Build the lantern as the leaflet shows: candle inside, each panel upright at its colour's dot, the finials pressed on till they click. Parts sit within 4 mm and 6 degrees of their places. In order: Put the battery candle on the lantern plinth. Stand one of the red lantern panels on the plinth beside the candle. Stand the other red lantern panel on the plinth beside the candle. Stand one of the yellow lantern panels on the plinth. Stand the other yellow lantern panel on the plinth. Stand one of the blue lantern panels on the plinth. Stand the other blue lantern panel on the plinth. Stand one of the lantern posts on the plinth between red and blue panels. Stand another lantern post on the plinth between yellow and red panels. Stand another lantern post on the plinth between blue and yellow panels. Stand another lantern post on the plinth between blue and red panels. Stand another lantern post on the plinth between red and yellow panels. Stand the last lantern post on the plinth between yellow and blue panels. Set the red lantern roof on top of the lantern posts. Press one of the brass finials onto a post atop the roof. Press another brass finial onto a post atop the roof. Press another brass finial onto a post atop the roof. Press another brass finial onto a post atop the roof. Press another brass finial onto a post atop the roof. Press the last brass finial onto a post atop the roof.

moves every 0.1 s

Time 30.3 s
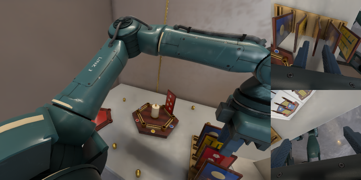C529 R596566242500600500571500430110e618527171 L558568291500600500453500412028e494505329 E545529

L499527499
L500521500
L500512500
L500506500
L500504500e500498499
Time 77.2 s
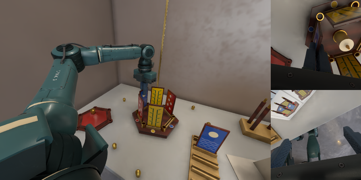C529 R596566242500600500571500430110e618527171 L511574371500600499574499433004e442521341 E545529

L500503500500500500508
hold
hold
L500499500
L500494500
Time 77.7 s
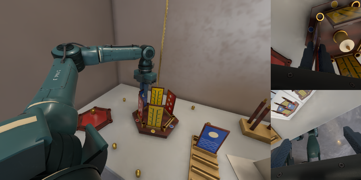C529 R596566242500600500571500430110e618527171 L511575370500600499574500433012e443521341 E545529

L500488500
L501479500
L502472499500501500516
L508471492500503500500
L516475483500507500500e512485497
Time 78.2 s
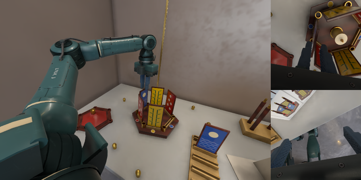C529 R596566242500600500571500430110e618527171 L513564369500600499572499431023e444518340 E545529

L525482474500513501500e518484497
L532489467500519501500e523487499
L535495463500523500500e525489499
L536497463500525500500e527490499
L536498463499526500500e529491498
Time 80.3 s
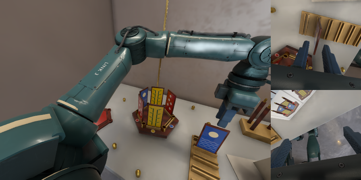C529 R596566242500600500571500430110e618527171 L570565311500600500453500412028e497510330 E545529

L498507499
L496515499
L497523499e499506504
L499527500e501508504
L500522500e501507503
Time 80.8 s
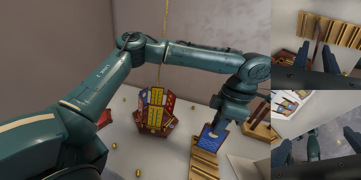C529 R596566242500600500571500430110e618527171 L569575310499600500453500412028e497513332 E545529

L500514500
L500506500
L500504500
L500502500
hold
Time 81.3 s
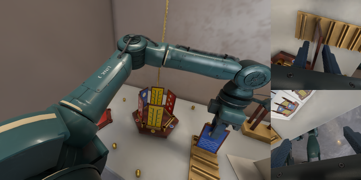C529 R596566242500600500571500430110e618527171 L569578310500600500453500412028e498514332 E545529

L500500500500500500472
hold
hold
hold
hold
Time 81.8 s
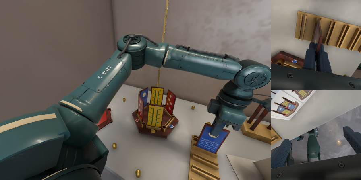C529 R596566242500600500571500430110e618527171 L569578310500600500453500412005e498514332 E545529

hold
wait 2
L500496500
L500492500
L501487500
L500483500
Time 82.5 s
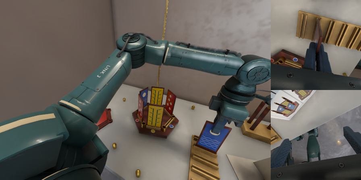C529 R596566242500600500571500430110e618527171 L569574311500600500453500412004e497513332 E545529

L497477504500497500500
L494474509500493500500
L489477516500485500500e484488501
L486482522500476500500e480488503
L484488524500472500500e479492505
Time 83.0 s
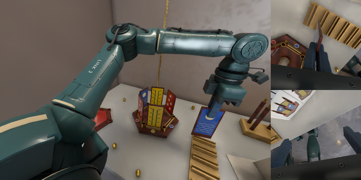C529 R596566242500600500571500430110e618527171 L564563317500600500473500404004e491508332 E545529

L484494523500472500500e480495505
L484498522500472500500e480497505
L483499521500472500500e481498505
L483501520500471500500e481498505
L483503519500471500500e481499504
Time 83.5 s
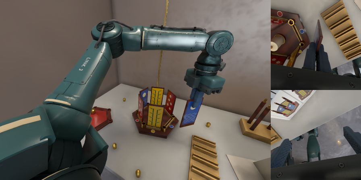C529 R596566242500600500571500430110e618527171 L554562330500600499532499405004e480506335 E545529

L482505520501472500500e481500504
L480506520501472500500e480501504
L480507520500474500500e480502505
L481508519500477500500e481502504
L484508515500485500500
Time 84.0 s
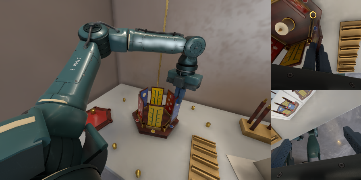C529 R596566242500600500571500430110e618527171 L544566340500600500571499430004e470507337 E545529

L488506511500493500500
L493503507
hold
hold
hold
hold
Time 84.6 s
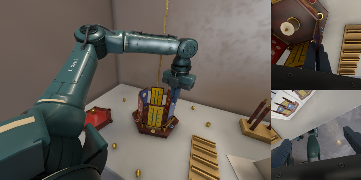C529 R596566242500600500571500430110e618527171 L541567343501600500574499432004e466508338 E545529

L502503495505500504500
L504506490509500507500
L506508489511500508500
L506508491509500506500
L504506494506500503500
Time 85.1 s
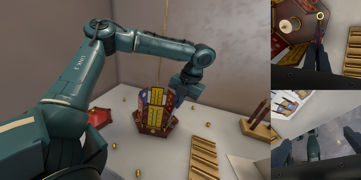C529 R596566242500600500571500430110e618527171 L544571338490598514573517434004e475505335 E545529

L502503498502500501500
L501501499
L501501499
L501501500498500499500
L499502502496500497500
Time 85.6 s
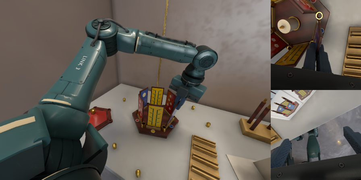C529 R596566242500600500571500430110e618527171 L544572338490599513573516434004e476505335 E545529

L496503507492500494500
L493504509490500493500e478510509
L495503507493500495500
hold
hold
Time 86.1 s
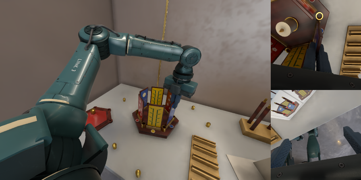C529 R596566242500600500571500430110e618527171 L542573341497600503574504432004e469508338 E545529

hold
L498503502497500498500
L497506504495500497500
L498506504
L499504501499500499510
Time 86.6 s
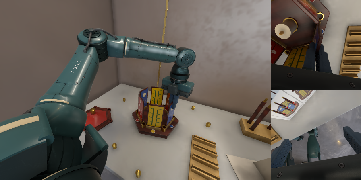C529 R596566242500600500571500430110e618527171 L541575342500600499574499432006e467510340 E545529

L500503499500500500508
hold
hold
L500499500
L500494500
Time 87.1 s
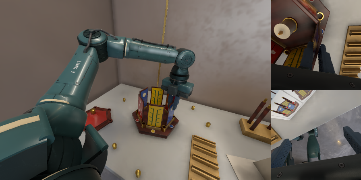C529 R596566242500600500571500430110e618527171 L541575342500600499574499432012e467511340 E545529

L500487500
L500479500
L500472500
L499468502e498488493
L497468502e497487493
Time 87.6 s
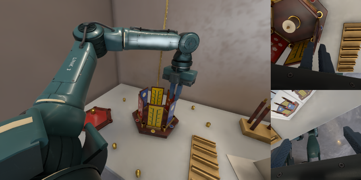C529 R596566242500600500571500430110e618527171 L541561342500600499574499432012e466507338 E545529

L493472504501500500500
L491478506
L490490508
L491501507
L494509504500500501500
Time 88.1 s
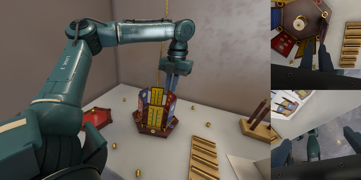C529 R596567242500600500571500430110e618527171 L536555345501600500574499432012e462505337 E545529

L498511501
L500507500
L500503500
hold
hold
L500499500
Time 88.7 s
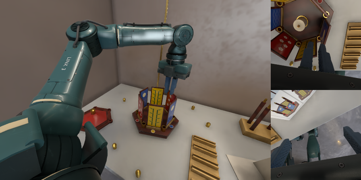C529 R596567242500600500571500430110e618527171 L536558345500600499574500432012e462506337 E545529

R500496500e500496500 L500496500e500494499
R500489500e500489500 L500489500e500487499
R500482500e500482500 L500482500e500481499
R500476500e500478500 L500476500e500478499
R500474500e500477501 L500473500e500477499
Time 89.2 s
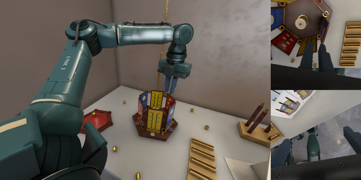C529 R596566242500600500571500430110e618525171 L536557346500600499574500432012e462504337 E545529

R500475500e500478501 L500474500e500478499
R500478500e500479500 L500478500e500480500
R500480500e500480500 L500481500e500480500
R500481500e500480500 L500482500e500480500
R500481500e500480500 L500481500e500480500
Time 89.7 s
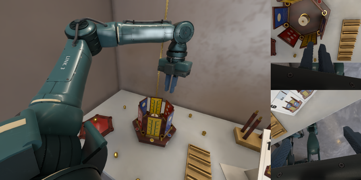C529 R596565242500600500571500430110e618526171 L536556345500600499574500432012e462505337 E545529

R500481500e500480500 L501480500e500480500
R500480500e500480500 L500480500e500480500
R500482500e500481500 L500482500e500481501
R500486500e501482499 L500487500e499482501
L500494500
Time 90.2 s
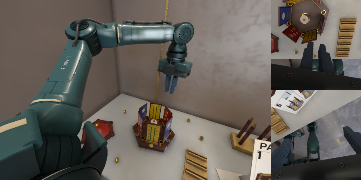C529 R596565242500600500571500430110e618525171 L536556345500600499574500432012e462504337 E545529

R500499500
L500500500
hold
hold
hold
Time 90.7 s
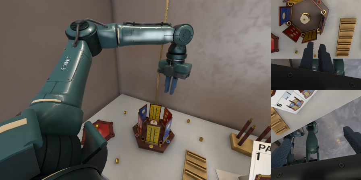C529 R596566242500600500571500430110e618527171 L536558345500600499574500432012e462506337 E545529

B500499505
B499499514
B499498525
B499497535
B499496545
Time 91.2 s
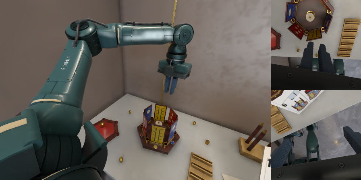C529 R596566242500600500571500430110e619527173 L536557345500600500574500432012e460506336 E545529

B499495554
B499494561
B499494568
B499494573
B499493577
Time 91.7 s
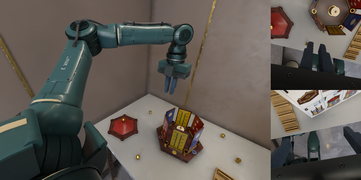C529 R596566242500600500571500430110e618527171 L536557345500600499574500432012e462506337 E545529

B498493579
B498493580
B499493579
B499493577
B499494574
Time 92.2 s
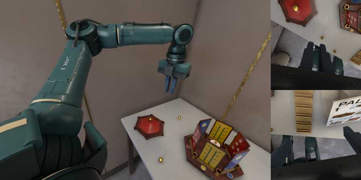C529 R596566242500600500571500430110e619527174 L536557345500600499574500432012e459506336 E545529

B499494569
B499495562
B499495554
B499496546
B499497537
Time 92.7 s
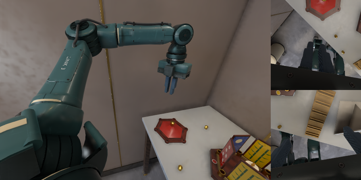C529 R596566242500600500571500430110e619527173 L536557345500600499574500432012e460506336 E545529

B499498526
B499499515
hold
hold
hold
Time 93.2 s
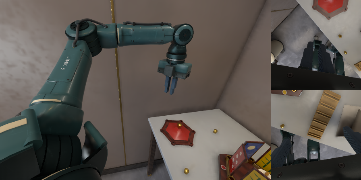C529 R596566242500600500571500430110e618527171 L536557345500600499574500432012e462506337 E545529

hold
hold
E497501
E481504
E453508
E420514
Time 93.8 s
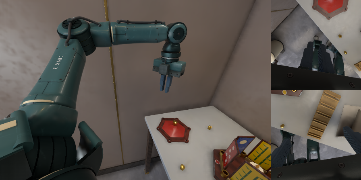C530 R594566248500600500576500435110e621526180 L528557348500600499578500438012e454505334 E541530

E390520
E367525
E353527
E350528
E357526
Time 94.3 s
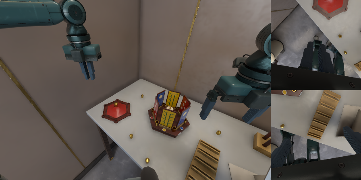C537 R559563304500600500600500498110e623523268 L444554338500600499600500501012e396502281 E501537

E376523
E404518
E439511
hold
hold
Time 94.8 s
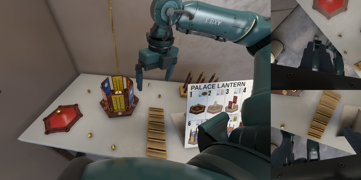C542 R516561323500600500589500546110e589521322 L398552300500600500587500549012e383500226 E473542

hold
hold
hold
hold
R502495502500500500460
R506490505500501500460
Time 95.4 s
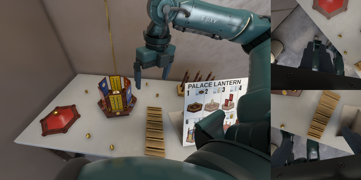C543 R515560324500600500588500547101e588521323 L397552298500600500587500550012e383500225 E472543

R515490515500508500460
R524493525500516500460
R532500532500522500460
R535505535500527500460
R535509535500529500465
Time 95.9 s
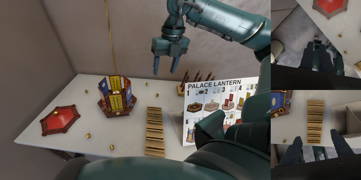C543 R530559339499600500599501512056e597526318 L397552298500600500587500550012e383500225 E472543

R533510533500529499500
R531510531500529499500
R530510530501530499500
R530510530501530499500e508502492
R529510530500529500500e506501494
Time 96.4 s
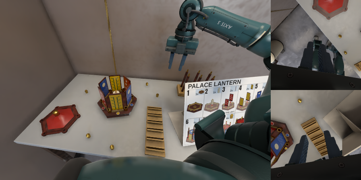C543 R546564357500600499590500457034e604530313 L397552298500600500587500550012e383500225 E472543

R528509530501529500500
R529510529501529499500
R530509529501529500500
R530509530500529500500
R530510531500529499500
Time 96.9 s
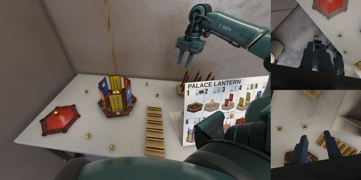C543 R562569373500600499555500416034e604532313 L397552298500600500587500550012e383500225 E472543

R531511532501529499500
R533513533501529500500
R533515534501528500500
R531519533501525499500
R527522528500520499500
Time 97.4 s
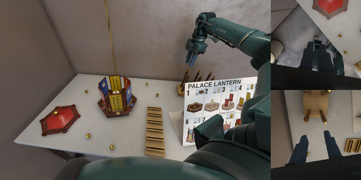C543 R580577390500600499507499400034e599532318 L397552298500600500587500550012e383500225 E472543

R518520519500511500500
R509516510501503500500
R502510504
hold
hold
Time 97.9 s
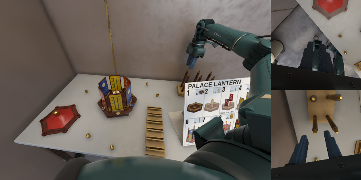C543 R583583394500600500501500400034e596534320 L397552298500600500587500550012e383500225 E472543

hold
R500505501501500500500
R500512501
R500519501501500500500
R499521501
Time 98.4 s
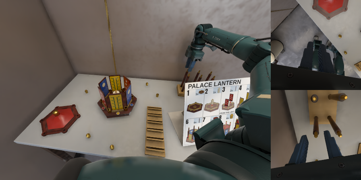C543 R583588395500600501501501400034e597535320 L397552298500600500587500550012e383500225 E472543

R499517500
R500511500
R500505500
hold
R500500500
R500500500500500500466
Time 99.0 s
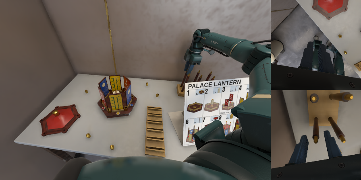C543 R583593395500600501501501400034e597537320 L397552298500600500587500550012e383500225 E472543

hold
hold
hold
hold
hold
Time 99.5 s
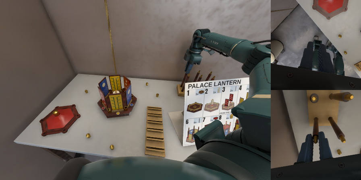C543 R583593395500600501501501400013e597537320 L397552298500600500587500550012e383500225 E472543

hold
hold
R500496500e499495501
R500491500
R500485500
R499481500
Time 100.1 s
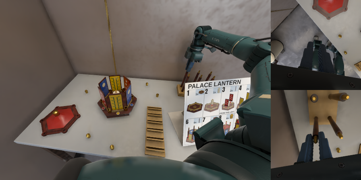C543 R583589395500600501501501400013e597535320 L397552298500600500587500550012e383500225 E472543

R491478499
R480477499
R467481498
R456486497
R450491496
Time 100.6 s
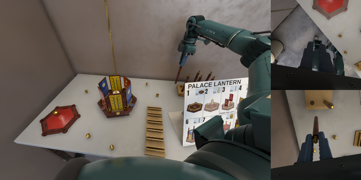C543 R567579393500600501501501400013e594532322 L397552298500600500587500550012e383500225 E472543

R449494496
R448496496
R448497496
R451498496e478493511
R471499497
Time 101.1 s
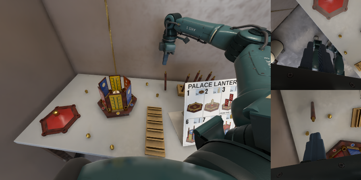C543 R540577391500600501501501400000e584529328 L397552298500600500587500550012e383500225 E472543

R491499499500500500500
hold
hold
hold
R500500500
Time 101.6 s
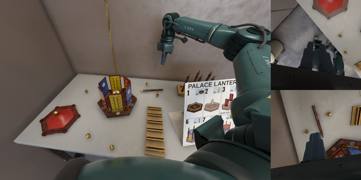C543 R540577391500600501501501400000e582528328 L397552298500600500587500550012e383500225 E472543

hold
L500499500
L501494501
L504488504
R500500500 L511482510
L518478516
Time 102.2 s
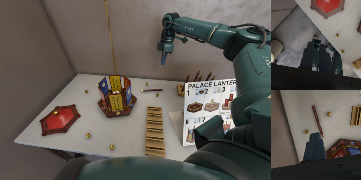C543 R540577391500600501501501400000e582528328 L401546301501600500587500550012e385498227 E472543

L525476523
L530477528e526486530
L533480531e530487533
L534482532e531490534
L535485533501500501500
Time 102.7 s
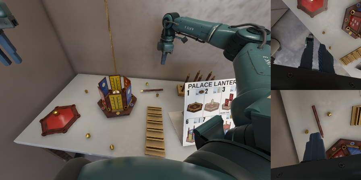C543 R540577391500600501501501400000e582528328 L417535317501600499587500550012e399492243 E472543

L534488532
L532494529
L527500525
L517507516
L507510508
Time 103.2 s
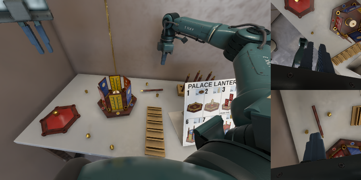C543 R540577391500600501501501400000e582528328 L431534329500600500587500550012e413493258 E472543

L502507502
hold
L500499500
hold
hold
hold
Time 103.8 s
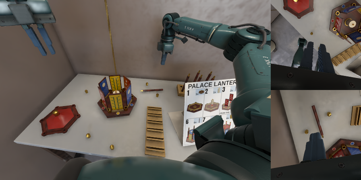C543 R540577391500600501501501400000e582528328 L431535330500600500587500550012e413494258 E472543

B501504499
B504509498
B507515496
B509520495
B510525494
